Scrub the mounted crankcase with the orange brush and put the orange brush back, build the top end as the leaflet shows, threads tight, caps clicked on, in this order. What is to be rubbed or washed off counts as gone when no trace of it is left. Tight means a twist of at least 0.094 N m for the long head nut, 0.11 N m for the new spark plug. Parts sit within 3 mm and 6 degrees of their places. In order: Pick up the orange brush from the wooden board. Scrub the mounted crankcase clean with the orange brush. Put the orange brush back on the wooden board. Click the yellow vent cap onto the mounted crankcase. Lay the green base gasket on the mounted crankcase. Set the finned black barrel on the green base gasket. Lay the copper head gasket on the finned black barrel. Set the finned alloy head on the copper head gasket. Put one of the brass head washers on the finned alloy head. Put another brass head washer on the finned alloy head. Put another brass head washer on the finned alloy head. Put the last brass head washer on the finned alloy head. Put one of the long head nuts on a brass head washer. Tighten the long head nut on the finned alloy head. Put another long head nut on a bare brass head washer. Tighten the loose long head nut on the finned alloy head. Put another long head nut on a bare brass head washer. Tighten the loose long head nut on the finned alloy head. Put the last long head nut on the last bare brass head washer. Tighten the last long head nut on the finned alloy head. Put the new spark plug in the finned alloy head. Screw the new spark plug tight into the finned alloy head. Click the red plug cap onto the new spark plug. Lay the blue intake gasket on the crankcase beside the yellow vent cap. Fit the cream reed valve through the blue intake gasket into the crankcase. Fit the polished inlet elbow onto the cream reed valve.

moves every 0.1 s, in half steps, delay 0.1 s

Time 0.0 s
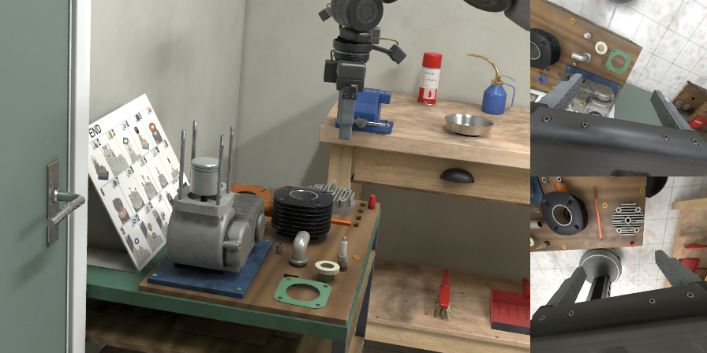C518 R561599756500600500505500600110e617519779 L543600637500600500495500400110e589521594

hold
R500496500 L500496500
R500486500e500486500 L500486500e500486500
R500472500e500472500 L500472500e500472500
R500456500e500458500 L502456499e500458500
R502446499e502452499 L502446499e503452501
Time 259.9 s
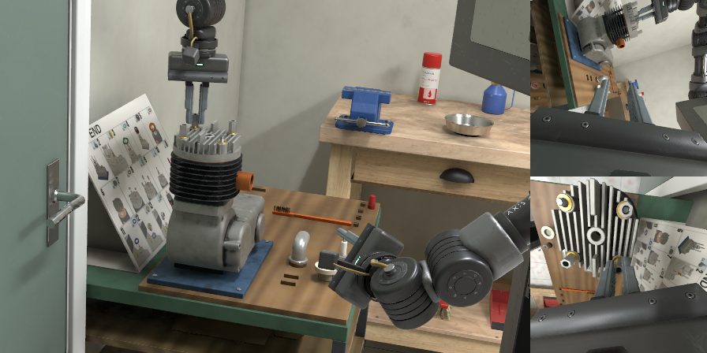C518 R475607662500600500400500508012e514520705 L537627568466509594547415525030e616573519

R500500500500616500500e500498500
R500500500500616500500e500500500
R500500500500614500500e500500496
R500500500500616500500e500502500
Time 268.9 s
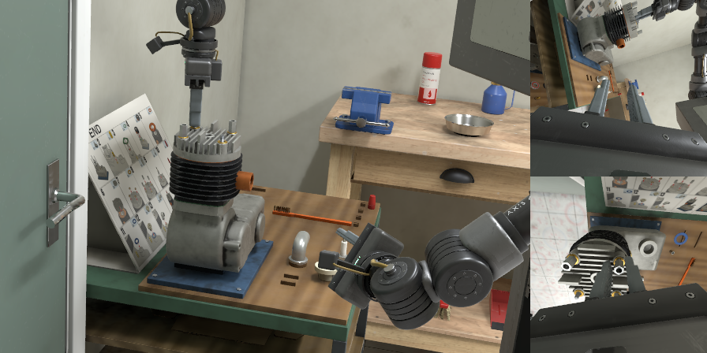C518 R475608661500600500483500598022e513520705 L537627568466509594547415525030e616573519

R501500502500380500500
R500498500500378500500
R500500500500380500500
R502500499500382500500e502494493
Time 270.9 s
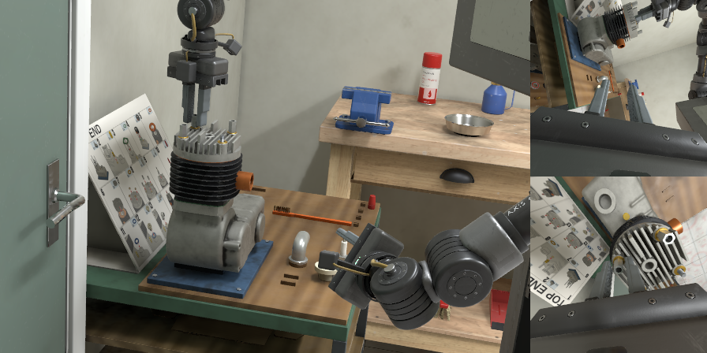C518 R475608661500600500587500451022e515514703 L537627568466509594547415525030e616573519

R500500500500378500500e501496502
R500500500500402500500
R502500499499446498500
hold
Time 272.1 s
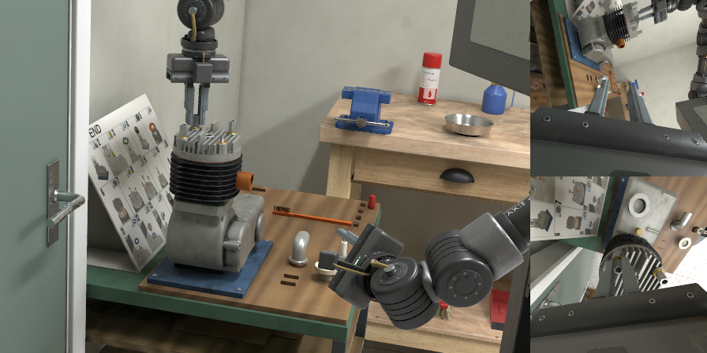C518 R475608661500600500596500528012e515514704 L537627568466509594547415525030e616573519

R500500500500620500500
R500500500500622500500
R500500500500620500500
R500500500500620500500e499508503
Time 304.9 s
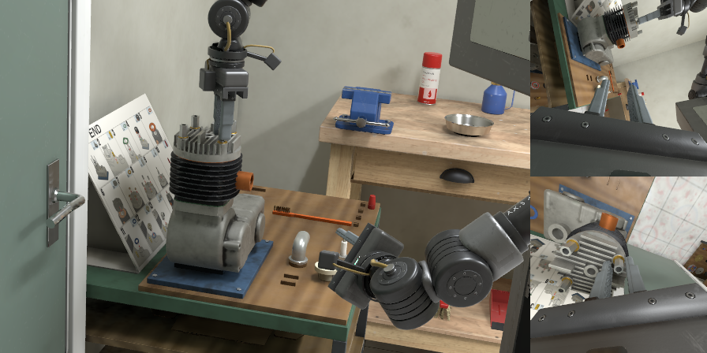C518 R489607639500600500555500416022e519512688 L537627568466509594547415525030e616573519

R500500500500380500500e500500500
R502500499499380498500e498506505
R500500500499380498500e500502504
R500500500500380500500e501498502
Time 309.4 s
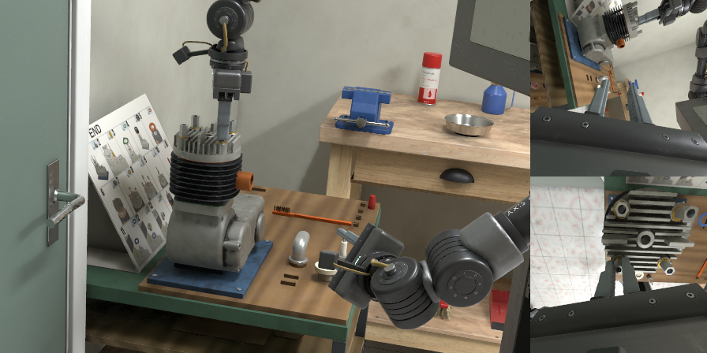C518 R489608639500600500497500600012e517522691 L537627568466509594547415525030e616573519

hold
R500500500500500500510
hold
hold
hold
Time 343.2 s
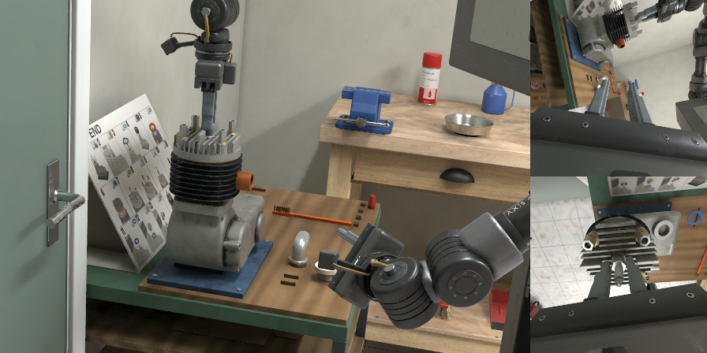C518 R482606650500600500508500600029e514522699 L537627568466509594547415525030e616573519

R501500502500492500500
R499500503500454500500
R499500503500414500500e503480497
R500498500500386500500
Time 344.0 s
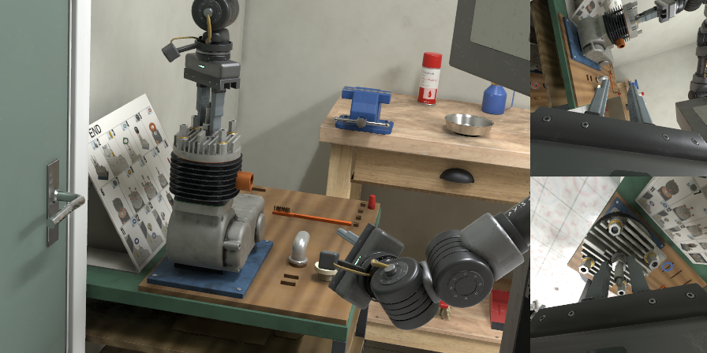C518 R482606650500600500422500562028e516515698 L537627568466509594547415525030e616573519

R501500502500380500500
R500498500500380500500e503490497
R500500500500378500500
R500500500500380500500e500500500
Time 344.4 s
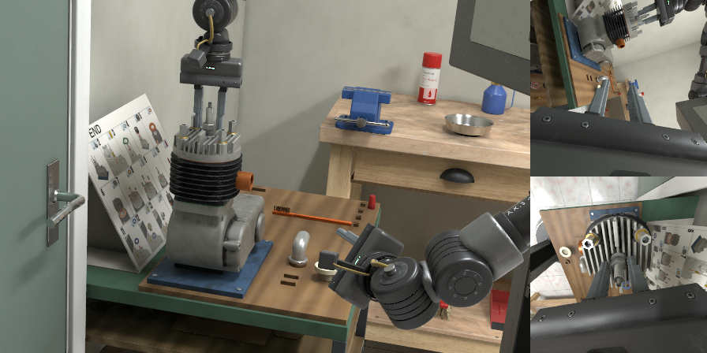C518 R482606650500600500401500487028e516512697 L537627568466509594547415525030e616573519

R498500501500380500500e500500500
R500500500500380500500e499504503
R501500502500380500500e500500500
R500498500500378500500e500500500
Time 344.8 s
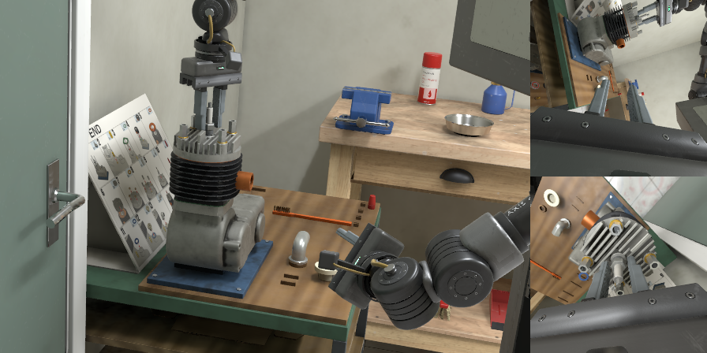C518 R482606651500600500433500426028e516512697 L537627568466509594547415525030e616573519

R500498500500380500500
R500500500500380500500e500498500
R500500500500380500500e498504507
R500500500500380500500e498508505
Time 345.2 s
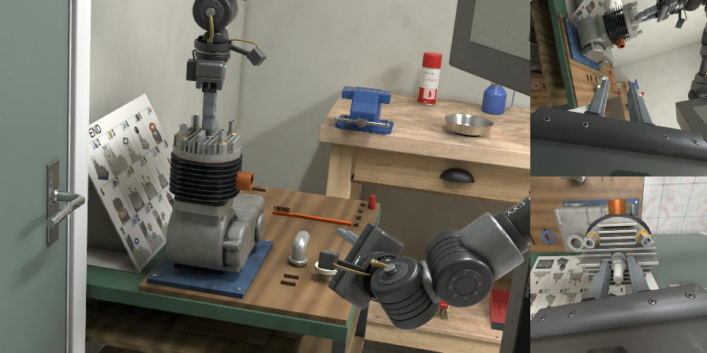C518 R482606650500600500517500401028e516512697 L537627568466509594547415525030e615573519

R500500500500378500500
R501500502500380500500e501496502
R500500500500380500500e499502503
R500500500500378500500e499504503
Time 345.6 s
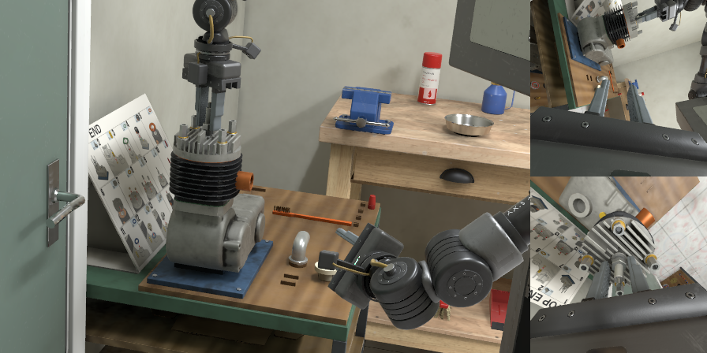C518 R482606651500600500577500436028e517511696 L537627568466509594547415525030e616573519

R500500500500380500500e500500500
R501500502500380500500e501496502
R500498500499388498500e501496497
R500498500500424500500
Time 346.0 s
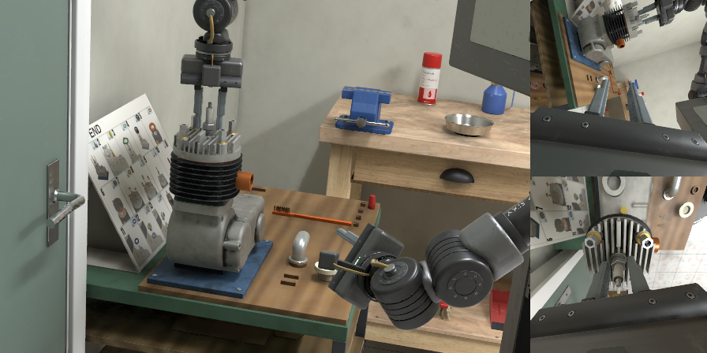C518 R482606651500600500599500511028e516512697 L537627568466509594547415525030e616573519

R500500500500466500500
hold
R500500500500500500472
hold
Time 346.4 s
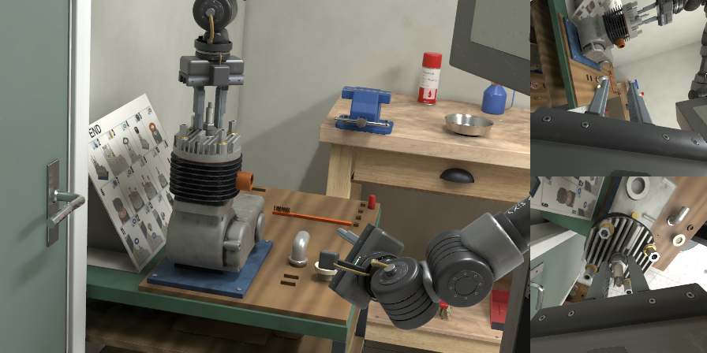C518 R482606651500600500590500544028e517511696 L537627568466509594547415525030e616573519

hold
hold
R500500500500508500500
R500500500500544500500
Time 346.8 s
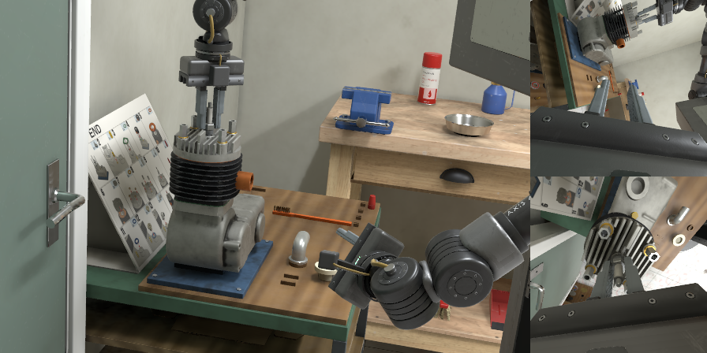C518 R482606651500600500590500544019e517511696 L537627568466509594547415525030e616573519

R500500500500586500500
R500500500500614500500
R500500500500622500500
R500500500500622500500
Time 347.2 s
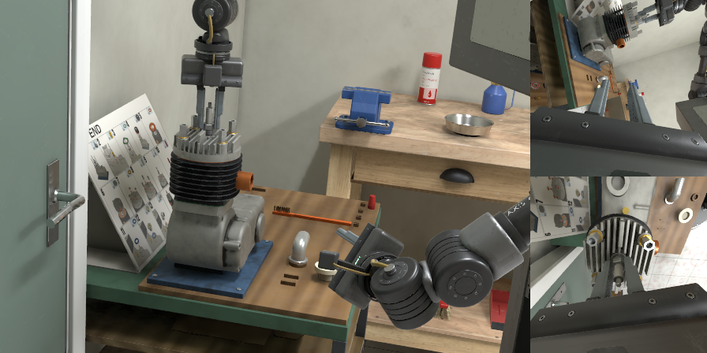C518 R482606651500600500599500488019e515516698 L537627568466509594547415525030e616573519

R500500500500620500500e496520506
R500500500500618500500e498510505
R500500500500620500500e500500500
R500500500500622500500
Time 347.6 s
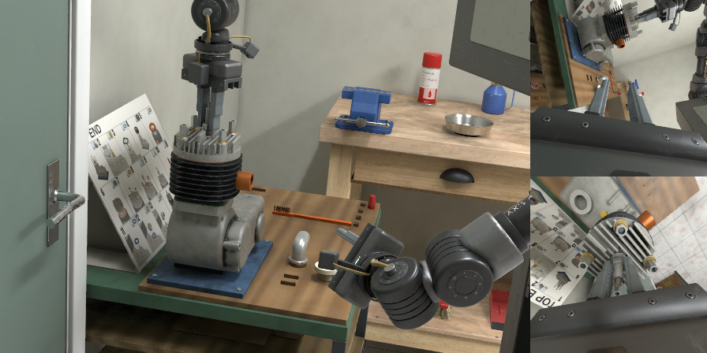C518 R482606651500600500568500427019e515518699 L537627568466509594547415525030e616573519

R500500500500622500500e500502500
R500500500500622500500e501496502
R501500502500620500500e501494497
R501500502500622500500e500498500
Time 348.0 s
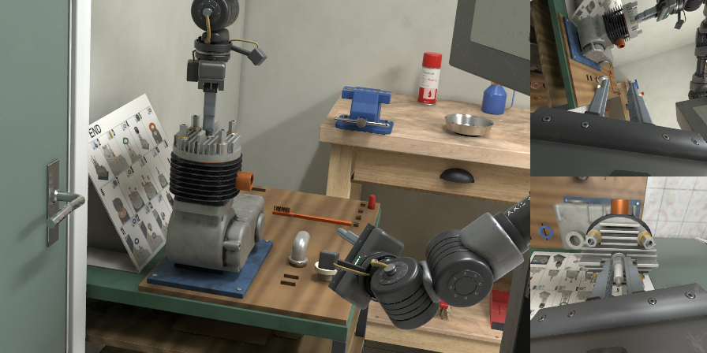C518 R482606651500600500484500401019e515518699 L537627568466509594547415525030e616573519

R501500502500620500500e500498500
R501500502500622500500e500498500
R501500502500622500500e500500496
R501500502500622500500e500500500
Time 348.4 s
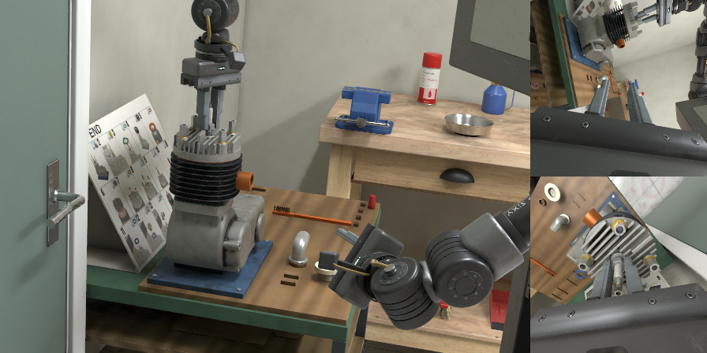C518 R482607651500600500418500443019e515518699 L537627568466509594547415525030e616573519

R500500500500620500500
R500500500500622500500e500502500
R500500500500622500500e501496497
R500500500500622500500e501494497
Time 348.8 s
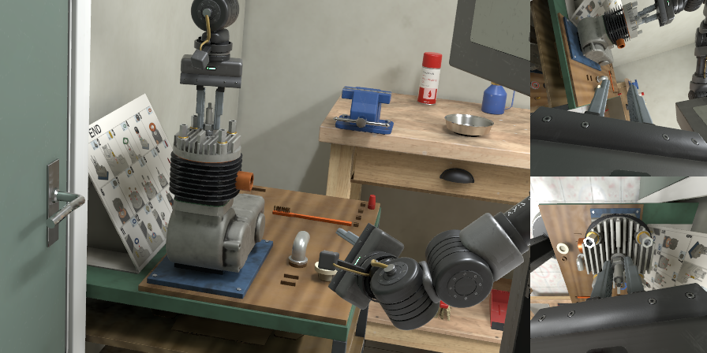C518 R482607651500600500402500520019e515518699 L537627568466509594547415525030e616573519

R500500500500620500500e500500500
R500500500500620500500
R500500500500620500500e499506503
R500500500500622500500e499506503
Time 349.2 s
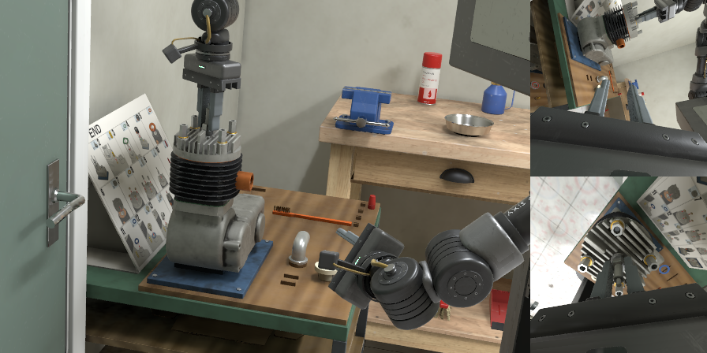C518 R482607651500600500447500585019e515519699 L537627568466509594547415525030e616573519

R500500500500612500500
R500500500500576500500
R500500500500534500500
R500500500500508500500
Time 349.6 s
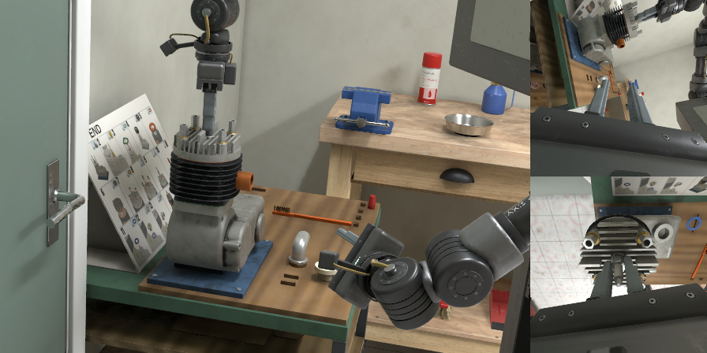C518 R482607651500600500507500600019e514521699 L537627568466509594547415525030e616573519

hold
hold
R500500500500500500510
R500500500500500500509
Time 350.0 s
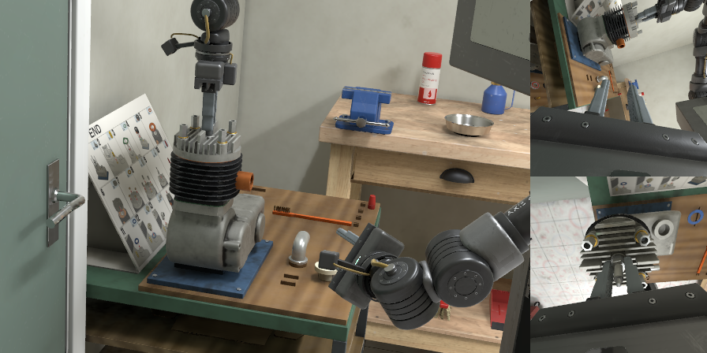C518 R482607651500600500508500600019e514521699 L537627568466509594547415525030e616573519

hold
hold
R502500499500476500500
R503500501500432500500
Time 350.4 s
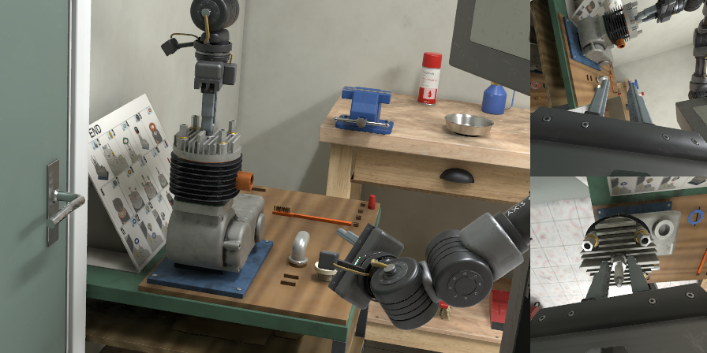C518 R482607651500600500508500600028e514521699 L537627568466509594547415525030e616573519

R500498500500396500500e504476494
R501498502500380500500
R500498500500380500500
R501500502500380500500e507468491
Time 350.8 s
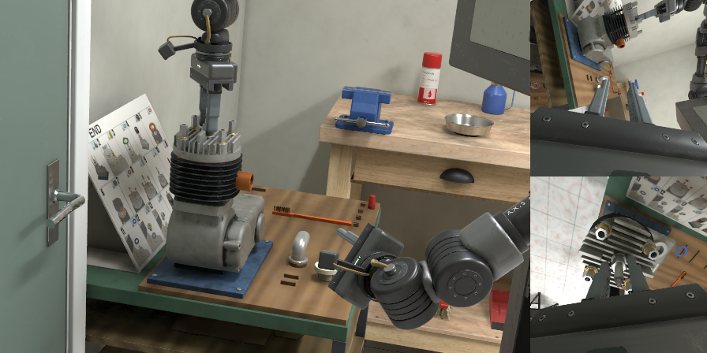C518 R482607650500600500453500588028e515518698 L537627568466509594547415525030e616573519

R500498500500380500500
R501498502500378500500e505478492
R501500502500378500500e501494497
R501500502500380500500e500500500
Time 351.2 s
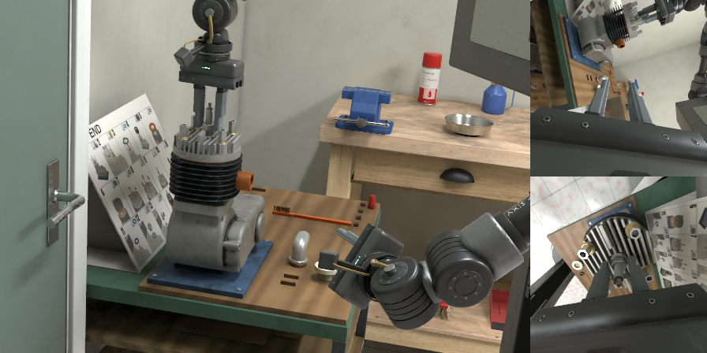C518 R482606650500600500401500517028e516512697 L537627568466509594547415525030e616573519

R500500500500382500500e500502500
R500498500500380500500e500500500
R500498500500380500500
R501500502500380500500e500498500
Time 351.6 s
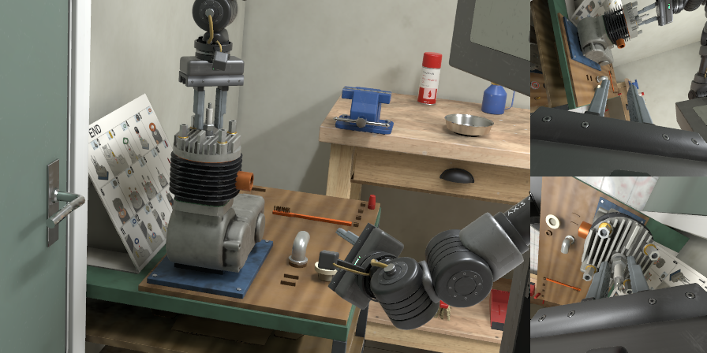C518 R482606651500600500414500449028e516512697 L537627568466509594547415525030e616573519

R500500500500380500500e499504503
R500500500500380500500e498508505
R500500500500380500500
R500500500500380500500e501498502
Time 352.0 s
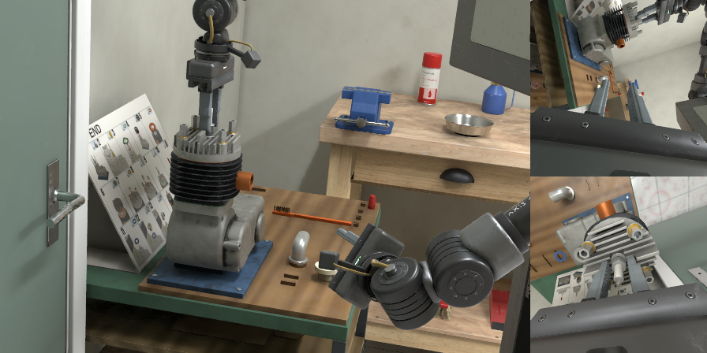C518 R482606650500600500477500403028e516513697 L537627568466509594547415525030e616573519

R500498500500380500500e500500504
R500498500500380500500
R500498500500378500500e500500504
R500500500500378500500
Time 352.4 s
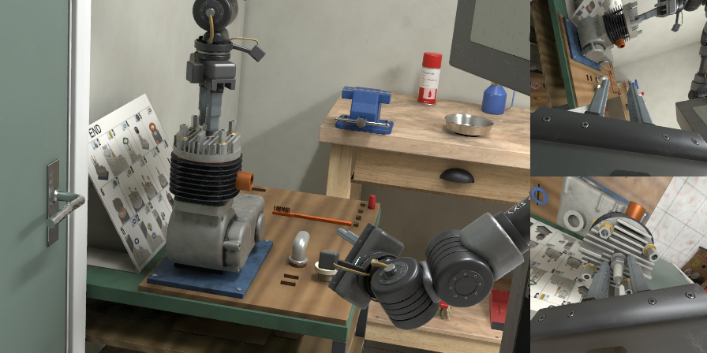C518 R482606651500600500562500421028e517512696 L537627568466509594547415525030e616573519

R501502502500380500500e499502503
R500500500500380500500e500500504
R503500501500380500500e498506505
R500500500500380500500e499504503
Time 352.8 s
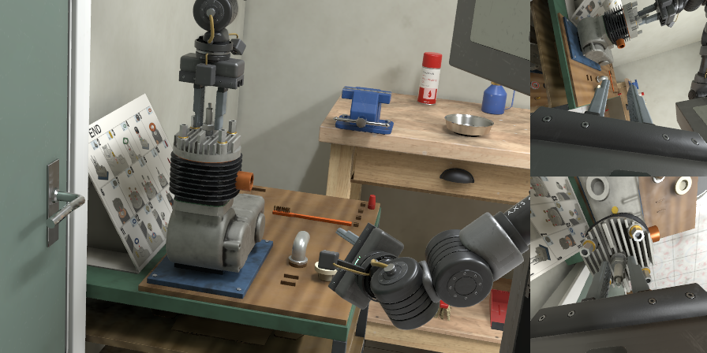C518 R482606650500600500600500491028e516512697 L537627568466509594547415525030e616573519

R500498500500402500500
R498498501500446500500e500500500
hold
R500500500499498498500
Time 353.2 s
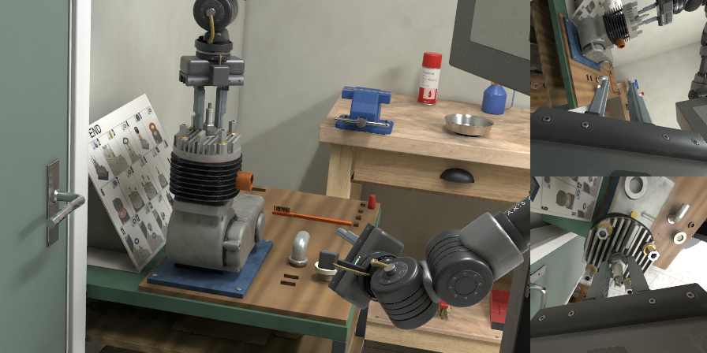C518 R482606650500600500590500543028e516512697 L537627568466509594547415525030e616573519

R501500502500500500472
hold
hold
hold
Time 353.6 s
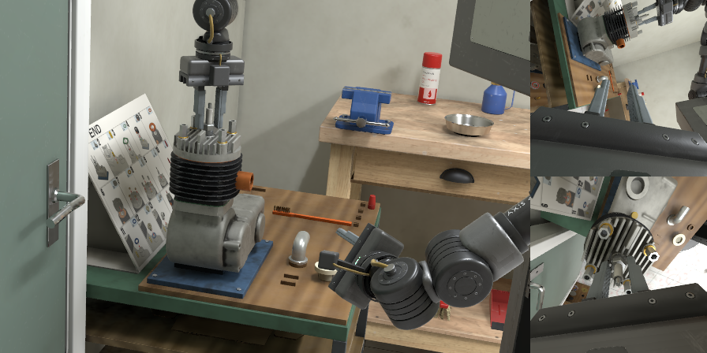C518 R482606651500600500590500543020e516512697 L537627568466509594547415525030e616573519

hold
hold
R500500500500524500500
R500500500500568500500
R500500500500604500500
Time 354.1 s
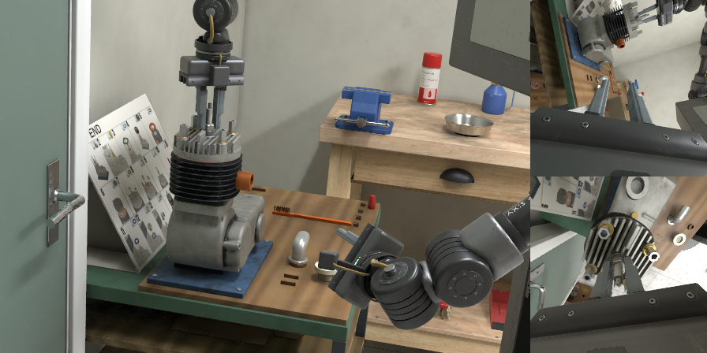C518 R482606651500600500594500534019e516513698 L537627568466509594547415525030e616573519

R500500500500618500500
R500500500500620500500
R500500500500620500500e497516503
R500500500500618500500e499506503
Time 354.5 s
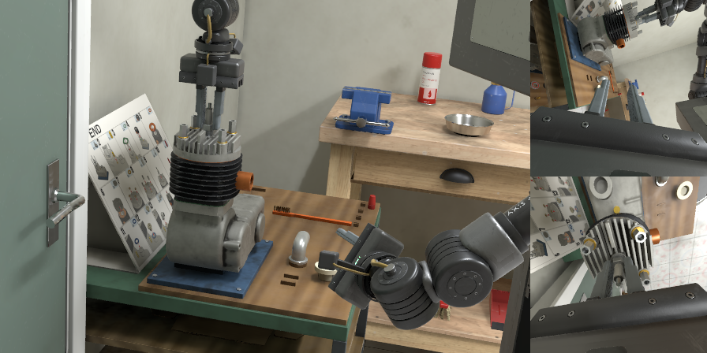C518 R482606651500600500591500459019e515518699 L537627568466509594547415525030e616573519

R500500500500620500500e500502500
R500500500500622500500e500500500
R500500500500622500500e500502500
R500500500500618500500e500500500
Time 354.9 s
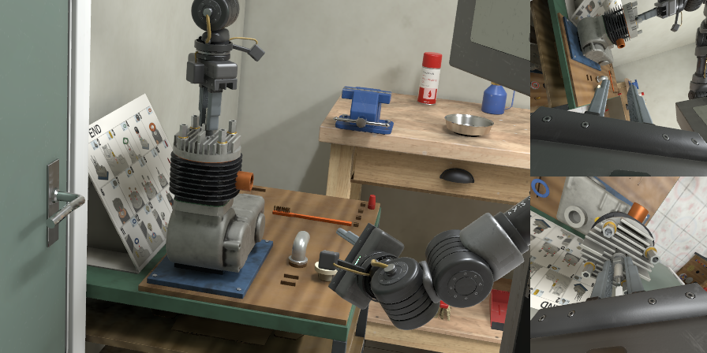C518 R482606651500600500533500406019e515518699 L537627568466509594547415525030e616573519

R500500500500620500500e501496502
R500500500500620500500
R500500500500620500500e500500500
R500500500500620500500e500500500
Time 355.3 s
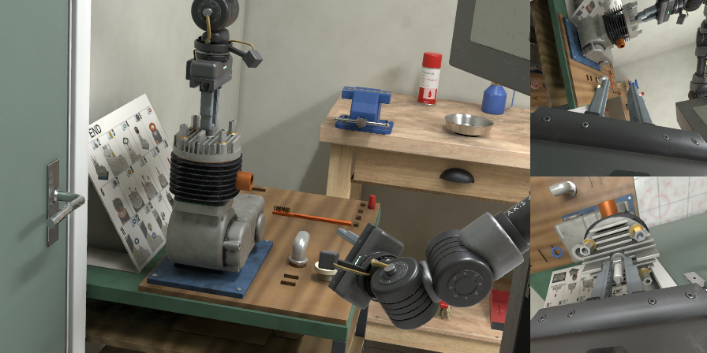C518 R482606651500600500465500406019e515518698 L537627568466509594547415525030e616573519

R501500502500620500500e500498500
R501500502500622500500e500498500
R501500502500620500500e500498500
R501500502500620500500e500500500
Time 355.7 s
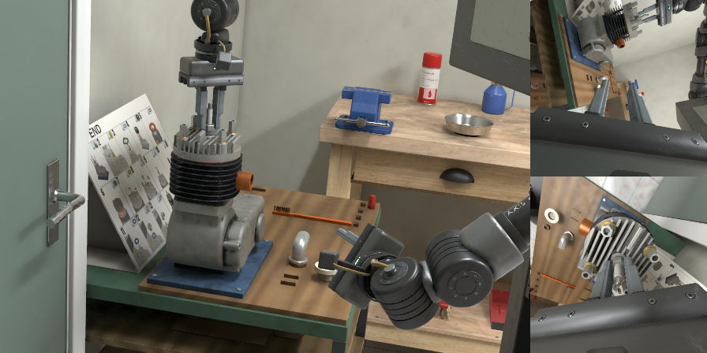C518 R482607651500600500405500470019e515518699 L537627568466509594547415525030e615573519

R500500500500620500500e500502500
R500500500500620500500e500502500
R500500500500620500500e500500500
R500500500500620500500e501494502
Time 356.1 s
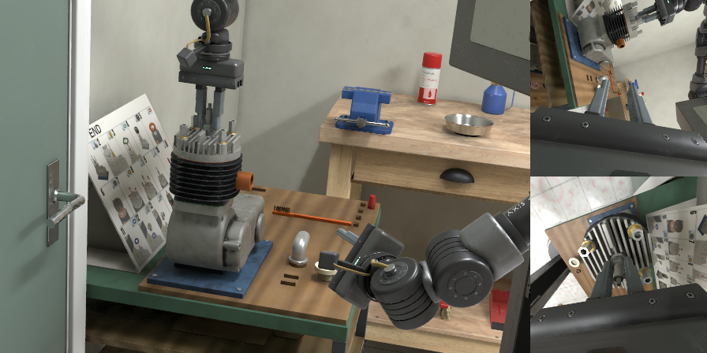C518 R482607651500600500412500548019e515519699 L537627568466509594547415525030e616573519

R500500500500620500500
R500500500500620500500
R500500500500622500500e497520503
R500500500500596500500
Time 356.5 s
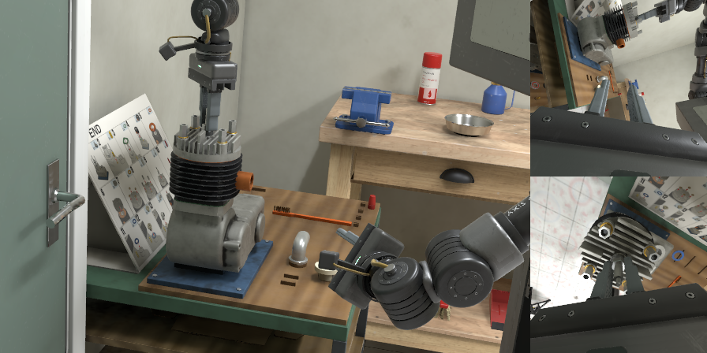C518 R482607651500600500474500596019e514521699 L537627568466509594547415525030e616573519

R500500500500554500500
hold
hold
hold
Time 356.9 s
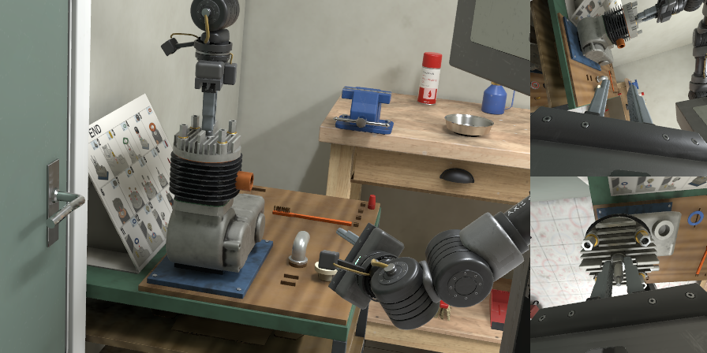C518 R482607651500600500507500600019e514522699 L537627568466509594547415525030e616573519

R500500500500500500510
R500500500500500500509
hold
hold
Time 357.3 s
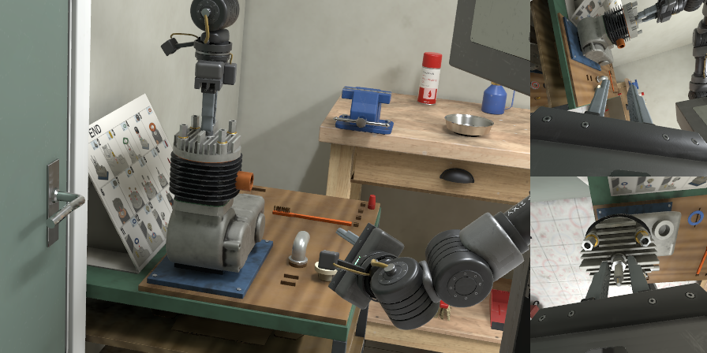C518 R482607651500600500507500600028e514522699 L537627568466509594547415525030e616573519

R503500501500478500500
R503500501500436500500
R500500500500402500500
R500498500500390500500
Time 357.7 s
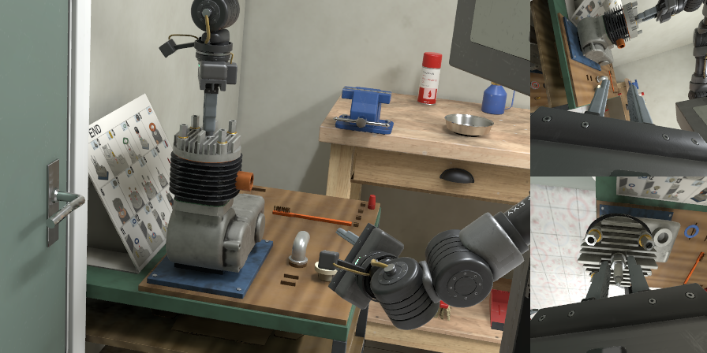C518 R482607651500600500472500596028e515520699 L537627568466509594547415525030e616573519

R500498500500388500500e505472492
R501498502500386500500
R501500502500384500500
R500500500500386500500
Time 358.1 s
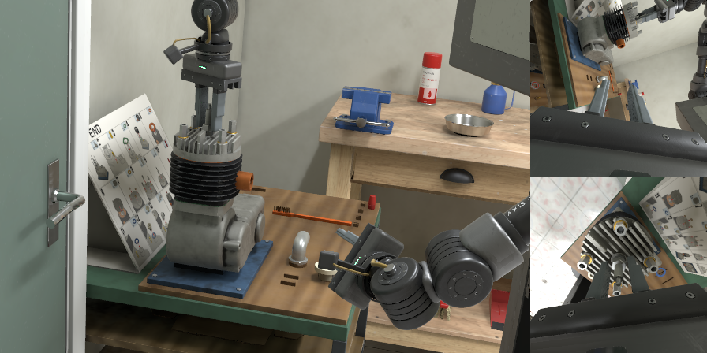C518 R482607651500600500414500551028e515515698 L537627568466509594547415525030e616573519

R500500500500386500500
R500500500500386500500
R501500502500388500500e502492499
R500498500500388500500e500500500
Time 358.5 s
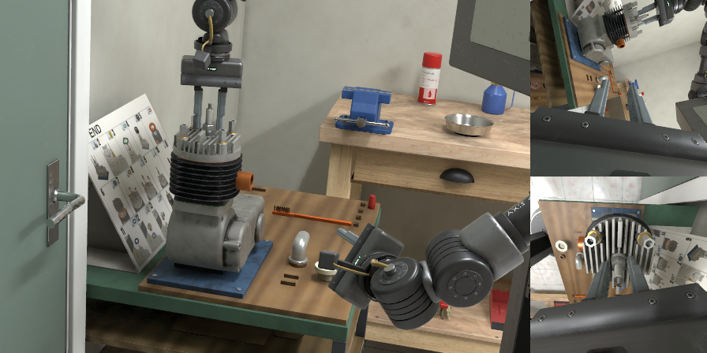C518 R482607651500600500403500477028e516512696 L537627568466509594547415525030e616573519

R500500500500388500500e499504503
R500500500500386500500e499504503
R501500502500386500500
R501500502500386500500e501496502
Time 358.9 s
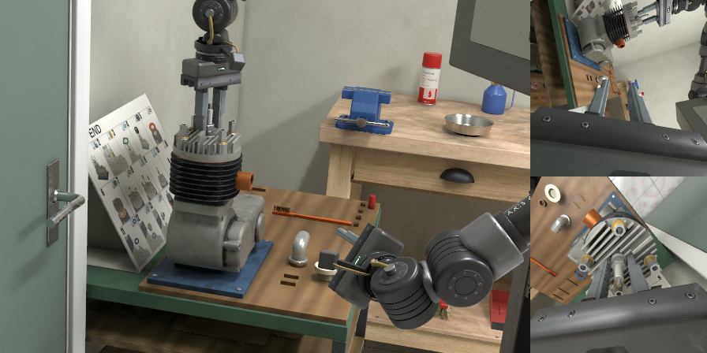C518 R482607651500600500445500416028e516513697 L537627568466509594547415525030e616573519

R500498500500386500500e500500500
R500500500500386500500
R500500500500386500500e500500504
R500500500500386500500e500500504
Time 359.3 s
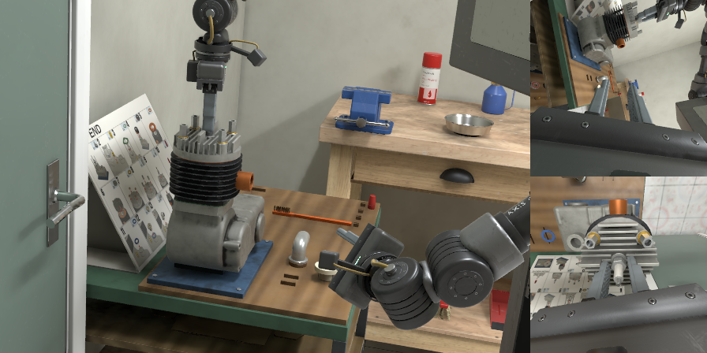C518 R482607651500600501518501402028e516512696 L537627568466509594547415525030e616573519

R500500500500386500500e498504507
R498498501500386500500
R500500500500410500500
R500500500500450500500
